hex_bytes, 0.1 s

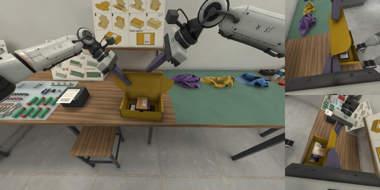R 28 209 394, -59 76 28, 2 -33 94, 0. L -76 304 428, 59 81 -1, -4 1 -100, 3. Base. Head 0 43. Camera 451, 0 68 73, 100 0 0

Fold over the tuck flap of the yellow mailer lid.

7C27BD855800800800FFF800800800800800800FF2800800800800800
